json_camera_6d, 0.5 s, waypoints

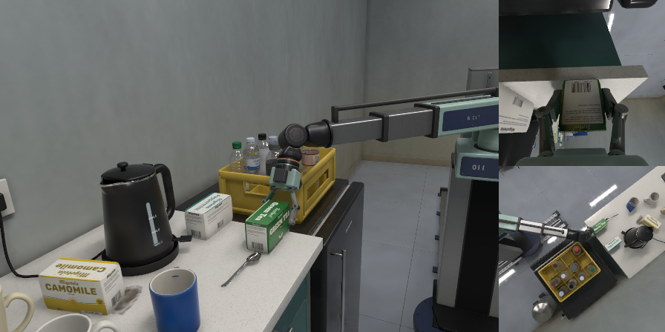R 77 140 955, -19 96 -21, 89 8 -45, 65. Base. Camera 455, -6 -95 -30
{"arm": {"position": [0.077, 0.140, 0.955], "rotation": [0.414, 0.274, 0.868, 0.889, 0.082, -0.450], "gripper": 0.065}, "base": [0.000, 0.000, 0.000]}

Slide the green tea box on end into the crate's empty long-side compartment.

{"arm": {"position": [0.085, 0.017, 0.946], "rotation": [0.167, 0.217, 0.962, 0.934, 0.278, -0.225], "gripper": 0.061}, "base": [0.000, 0.000, 0.000]}
